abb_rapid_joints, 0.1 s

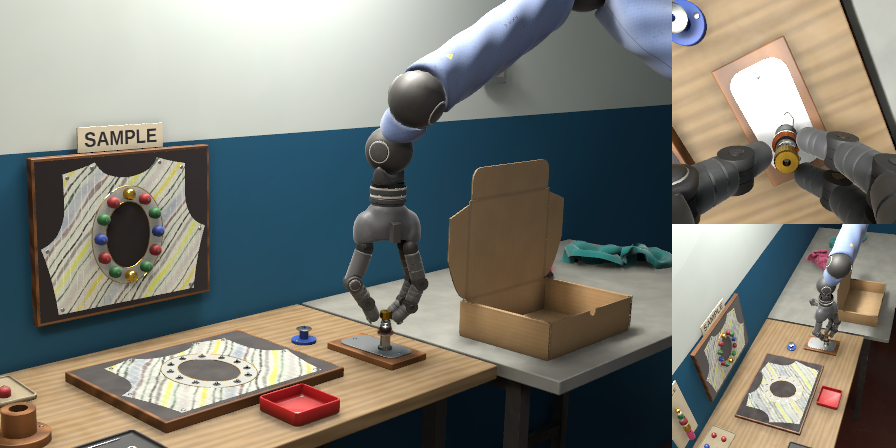R joints 127 10 -127 104 -53 29 -45, 730 39 83, 0 0 -100, -69 -72 0, 17, tips 0 -21 177, 15 19 178, -15 19 178. Torso joints 494. Camera 10 1419 526, 50 -84 -19, -86 -51 2
MoveAbsJ [126.9,10.2,-126.9,103.5,-53.3,28.6,-45.4], vmax, fine, tool0;
g_MoveTo 17.4;
Set_thumb [0.0,-20.8,176.8];
Set_index [15.2,19.0,178.3];
Set_middle [-15.2,19.2,177.9];
Set_torso [493.9];

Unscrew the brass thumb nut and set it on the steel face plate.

MoveAbsJ [124.6,11.3,-123.7,102.9,-57.7,27.3,-21.5], vmax, fine, tool0;
g_MoveTo 17.7;
Set_thumb [0.0,-20.7,176.9];
Set_index [15.2,18.8,178.4];
Set_middle [-15.2,19.8,178.1];
